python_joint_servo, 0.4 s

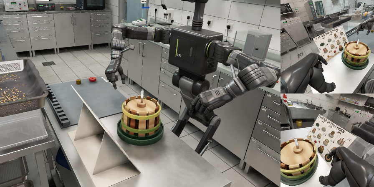R joints 94 37 -94 96 83 -47 47, 526 -39 219, -13 33 -93, 92 38 1, 42, tips 15 8 124, 15 86 126, 6 43 74, -10 41 65, -21 40 59. L joints 87 71 -70 63 120 -83 -22, 480 461 292, -18 -39 -91, -91 42 0, 43, tips 15 -7 124, 15 -87 125, 6 -44 74, -10 -40 66, -22 -39 60. Torso joints 368. Base. Camera 1166 912 741, -57 -69 -45, -78 62 5
right.servo_j([1.641, 0.649, -1.643, 1.675, 1.442, -0.816, 0.826])
right.gripper.move(0.042)
right.move_thumb(0.015, 0.008, 0.124)
right.move_index(0.015, 0.086, 0.126)
right.move_middle(0.006, 0.043, 0.074)
right.move_ring(-0.010, 0.041, 0.065)
right.move_little(-0.021, 0.040, 0.059)
left.servo_j([1.520, 1.234, -1.220, 1.103, 2.087, -1.450, -0.392])
left.gripper.move(0.043)
left.move_thumb(0.015, -0.007, 0.124)
left.move_index(0.015, -0.087, 0.125)
left.move_middle(0.006, -0.044, 0.074)
left.move_ring(-0.010, -0.040, 0.066)
left.move_little(-0.022, -0.039, 0.060)
torso.move(0.368)
base.move(0.000, 0.000, 0.000)

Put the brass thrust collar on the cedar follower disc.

right.servo_j([1.599, 0.927, -1.659, 1.772, 1.405, -0.800, 0.765])
right.move_ring(-0.010, 0.040, 0.065)
right.move_little(-0.021, 0.039, 0.060)
left.servo_j([1.517, 1.234, -1.221, 1.100, 2.088, -1.449, -0.396])
left.move_ring(-0.010, -0.040, 0.065)
left.move_little(-0.021, -0.039, 0.060)
torso.move(0.370)
